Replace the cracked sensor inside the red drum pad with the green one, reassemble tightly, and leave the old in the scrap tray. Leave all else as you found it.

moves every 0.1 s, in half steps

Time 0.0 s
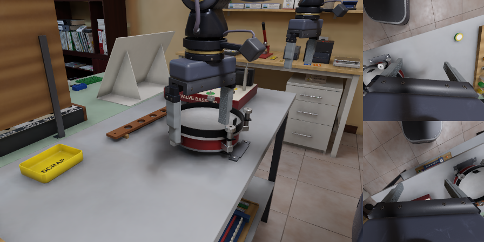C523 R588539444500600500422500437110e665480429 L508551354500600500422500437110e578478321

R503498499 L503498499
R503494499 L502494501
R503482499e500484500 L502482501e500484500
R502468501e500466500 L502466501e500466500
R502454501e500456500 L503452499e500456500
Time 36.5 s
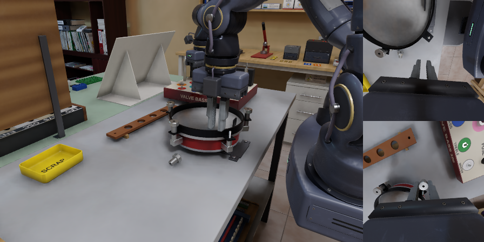C523 R517563464500600500579500561023e588474476 L519562381500600500583500444015e560447345

R496518507500548500500 L465502497492584510500
R496528507500564500500 L456504498492604512500
R496530505502570501500 L456504498493608515500
R499530504502572501500 L456504500497608516500
R499532502500574500500 L455504502499610516500
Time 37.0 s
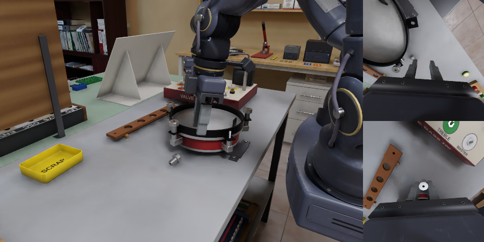C523 R516571465500600501600499507023e584475474 L508564381487599500506500400034e553448343

R499532502500572500500 L457504502503608516500
R499532502500572500500 L460504505507610515500
R500528500500564500500 L466506505508598513500
R502526501500560500500 L470508507509590511500
R503524499500554500500 L474510508509584510500
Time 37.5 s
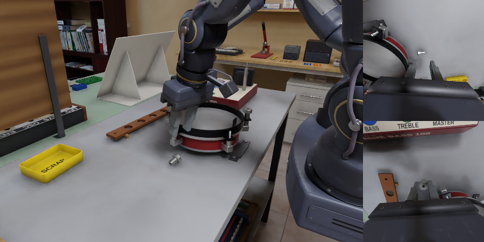C523 R515580466501600500585499447023e579476472 L498566383484596521422500437034e543451332

R503520499500544500500 L479514506511582506500
R501518498500538500500 L483516507511580504500
R500516500500526500500 L487520508514584503500
R502514501 L492526510515590501500
R502512501502502501500 L497530509515596499500
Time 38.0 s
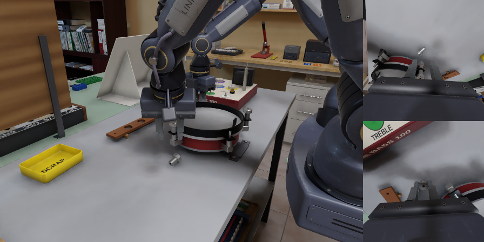C523 R515585466501600500566499425023e576477470 L493571386505593538401501511034e526460323

R502510501 L504532508515602494500
R503508499500500500500 L506536506513594494500
R503506499 L506536508510564497500
L508532509505532498500
L506522506502512501500
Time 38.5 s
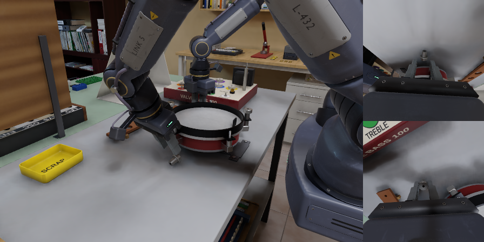C523 R515587466501600500566499425023e575478470 L494580388534588533430500572034e509475323

L503512503
L502506501500500500500
hold
hold
hold
